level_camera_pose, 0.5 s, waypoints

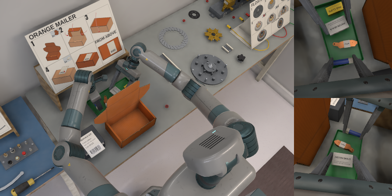R -44 1303 811, -38 81 -45, -76 0 65, 72. L -144 1305 741, 15 98 10, 55 0 -84, 68. Base. Camera 1360, 8 86 51, 100 -9 0
R489826453462581455424500565072 L464826435515598510555500416068 B500500500

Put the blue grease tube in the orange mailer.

R498791456458581459430500571062 L450795401507598516591500460058
